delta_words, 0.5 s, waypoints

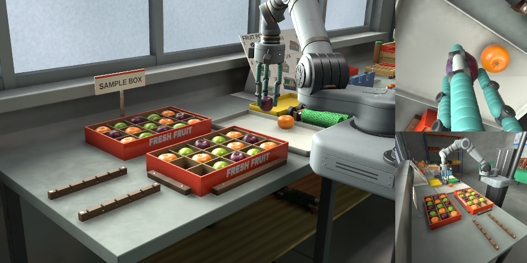R 241 406 1508, 0 100 0, 86 0 51, 46. Base. Camera 497, 0 33 95, 100 -1 0

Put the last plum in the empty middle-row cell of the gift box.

R left 100 up 9 near 166 cw 6 close 2
